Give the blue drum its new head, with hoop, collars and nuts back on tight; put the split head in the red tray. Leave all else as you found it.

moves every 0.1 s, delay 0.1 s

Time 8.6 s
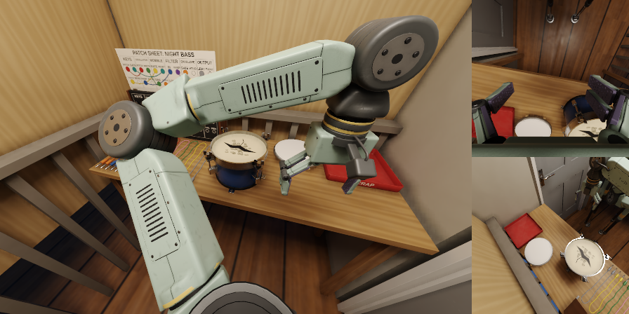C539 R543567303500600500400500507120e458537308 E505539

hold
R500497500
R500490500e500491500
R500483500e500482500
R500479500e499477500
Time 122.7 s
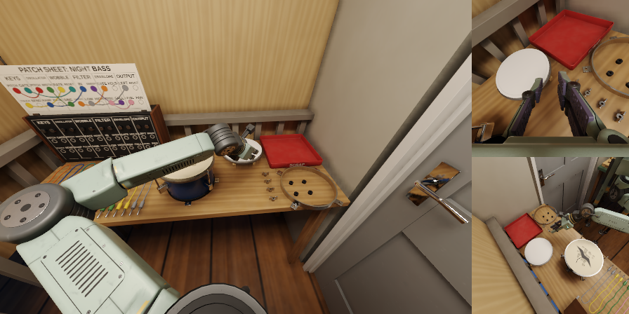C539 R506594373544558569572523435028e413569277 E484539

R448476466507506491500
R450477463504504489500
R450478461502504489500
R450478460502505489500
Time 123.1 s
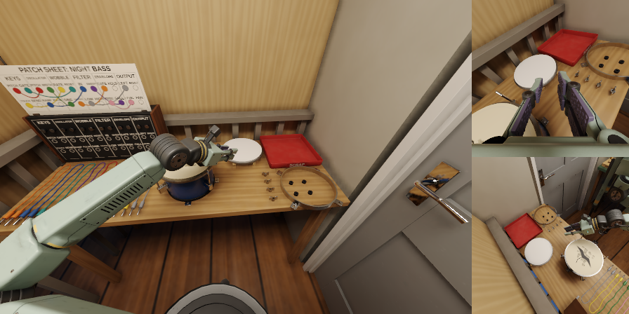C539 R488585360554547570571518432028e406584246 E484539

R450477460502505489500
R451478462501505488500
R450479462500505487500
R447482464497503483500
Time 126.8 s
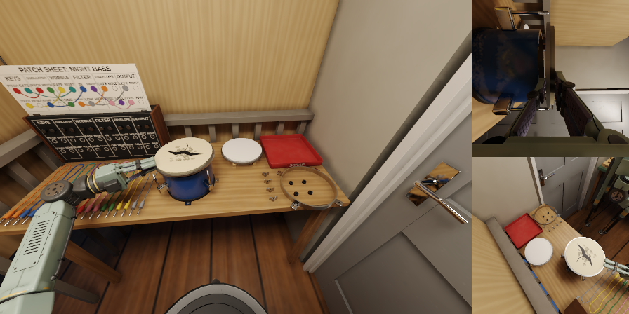C539 R425590351586495551496400497015e410609239 E484539

R523463509503496496500
R538473515502494498500
R550483521500492500500e500499493
R558490524500491500500e499497495
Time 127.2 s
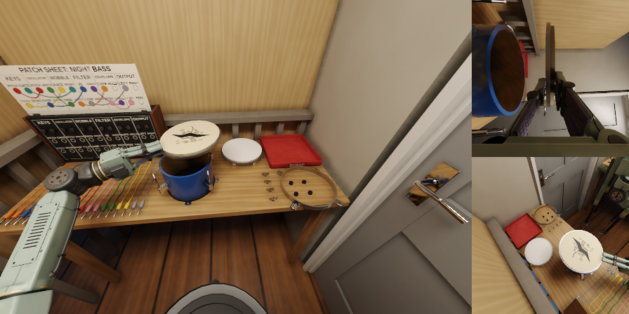C539 R442578358580492559494400495015e410608237 E484539

R559492524500490500500e499497499
R560493524500490500500e498494505
R559492524501490500500e496487510
R559492524502490499500e495481517
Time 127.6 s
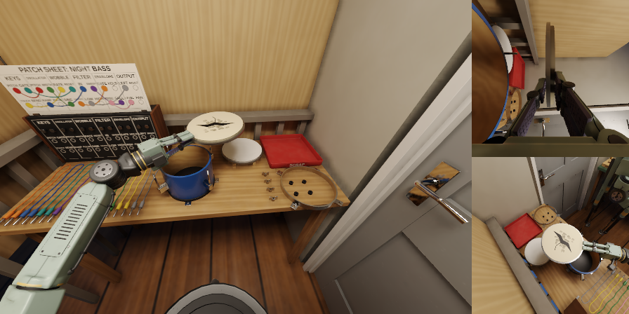C539 R463575367573492568495400494015e409604239 E484539

R560492524502490499500e494474523
R559492524502490499500e495467531
R560492524502490499500
R561492524502490498500
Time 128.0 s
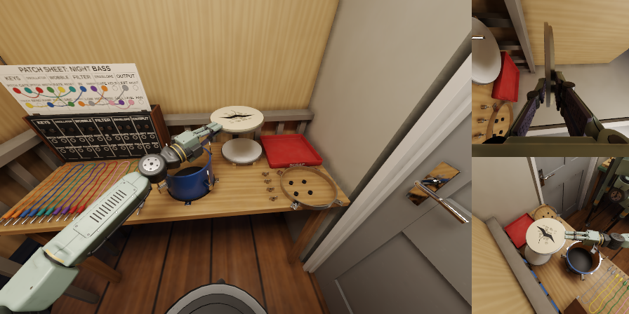C539 R488571378562489578494401491015e407590252 E484539

R559493523503491498500
R560494522502491498500e517449561
R562496521501490499500e526448566
R564498516498490500500e536447566
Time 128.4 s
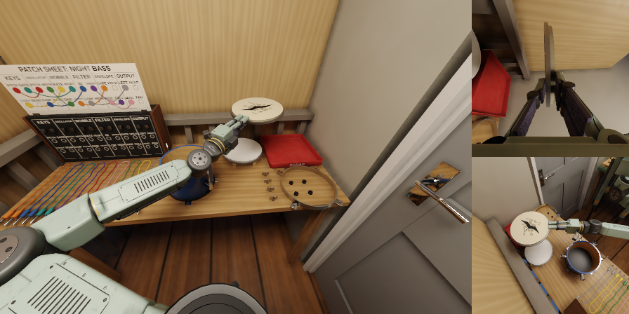C539 R512568386551485585493401487015e413570276 E484539

R564502512495490501500e545450564
R563507507492490502500e552458560
R564511502490489503500e558473559
R562514498488488505500e558491556
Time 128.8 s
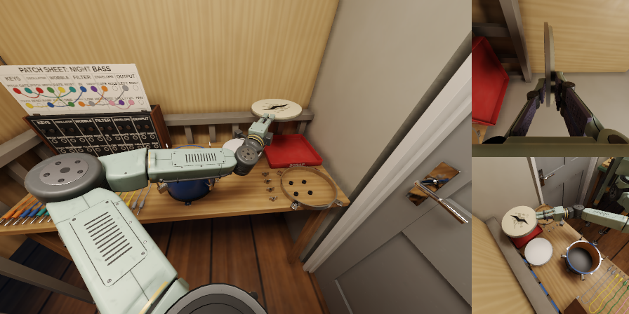C539 R541571390536497593497400498015e432554301 E484539

R559517495487488506500e564497552
R553517496485490506500e560501543
R546516499484494507500e552504532
R532514507482500509500e532500517
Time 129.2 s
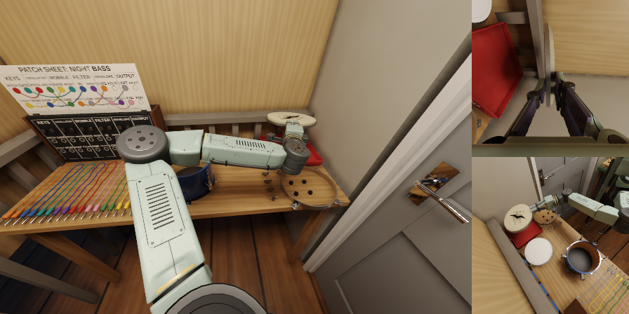C539 R560577389524518595504402518015e457554319 E484539

R518511514482507510500e512490502
R505506519483512508500e494494495
R498503520485515506500e486508496
R494503521487517504500e483512496
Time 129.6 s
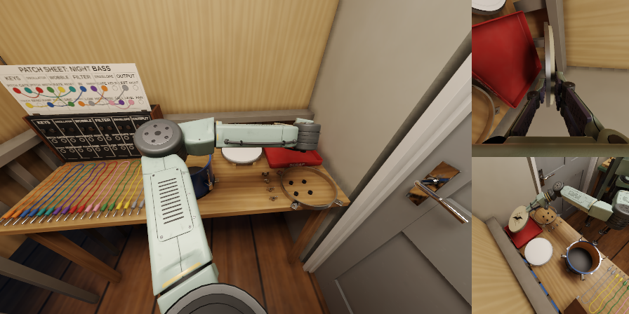C539 R565581396535546582522411541015e458553319 E484539

R492502521489518503500e485507495
R492500517492516502500
R494499512495511501500
R497500507498506500500
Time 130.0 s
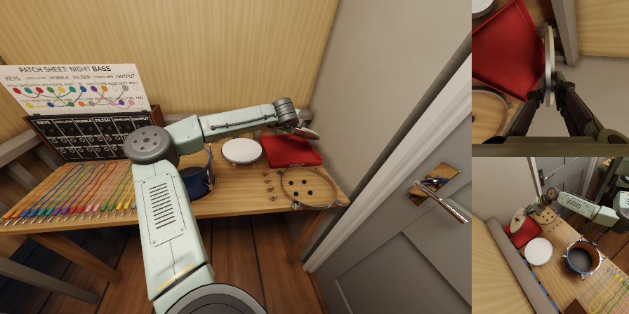C539 R562582402547555569532417545015e454556318 E484539

hold
R499500500
hold
hold
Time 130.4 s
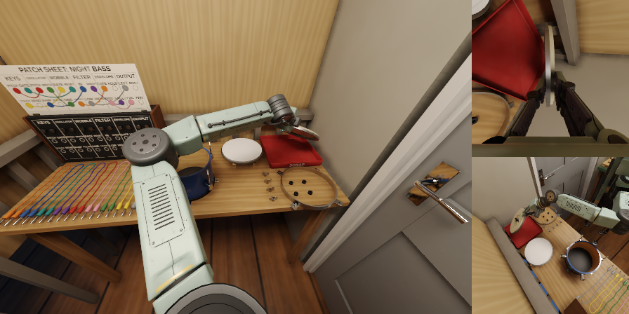C539 R562582403549555567533417545015e453556318 E484539

hold
R499506503502500499500
R499514506504500497500
R497525510506500495500
R496531512507500494500
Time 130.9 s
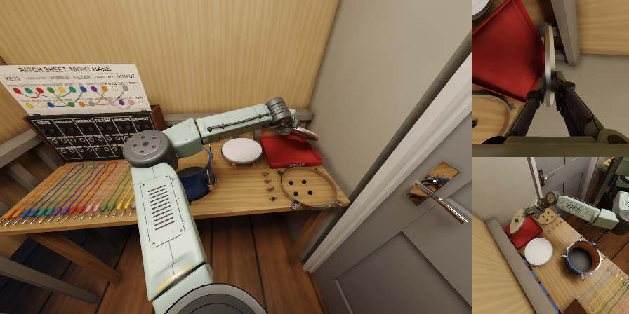C539 R561585405550552569531415542015e451562319 E484539

R497530509506500496500e493530502
R499525505503500498500e498521502
R500520501502500499500e500516502
R500517501500500500510
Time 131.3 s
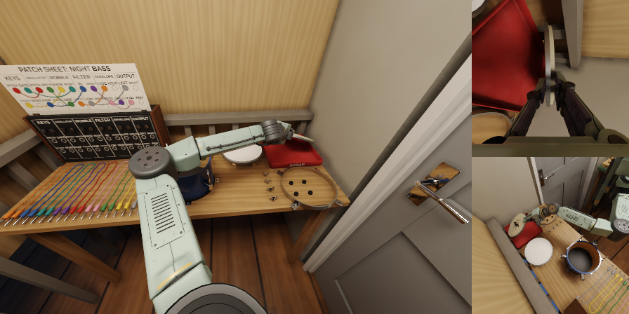C539 R560597408552545573526410536015e449572319 E484539

R500508500499500501500
R501502501497500502500
R501500501493500505500
R500501500490500507506
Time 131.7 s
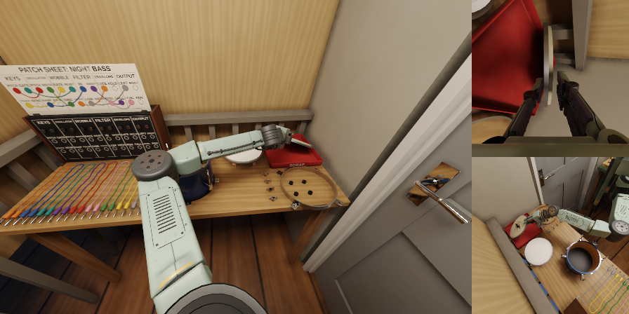C539 R561600408551550570529413540026e451570320 E484539

R498505498492500506500
R497512496495500504500
R495520494496500503500
R494524492496500502500
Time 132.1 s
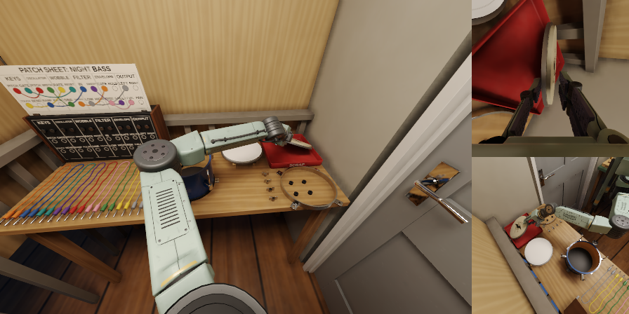C539 R560603407548558566534419547032e453566320 E484539

R494525492496500502500
R495524493496500503504e499504500
R497522495497500503500e502500501
R498519497497500503500e503502502
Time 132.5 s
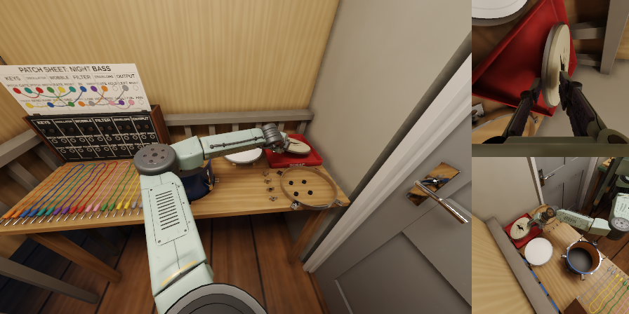C539 R558613404545563563537423551033e452568320 E484539

R499517498497500502500e502505502
R499518498496500502500e504505503
R499516498496500502500
R499513499497500502500
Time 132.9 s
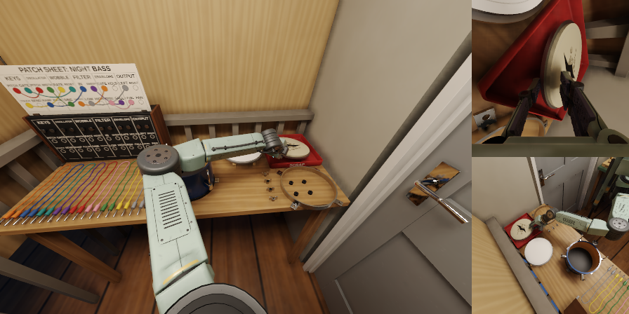C539 R557622403543568559540427555036e453570321 E484539

R499508499
hold
hold
hold
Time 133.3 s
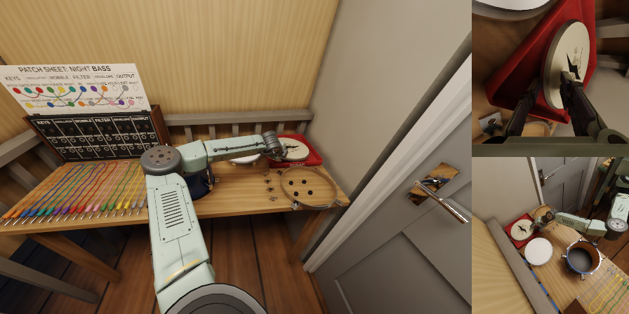C539 R557624403542569558540428556036e454571321 E484539

R497500497
R495500494
R493498491
R493494490
R491483487
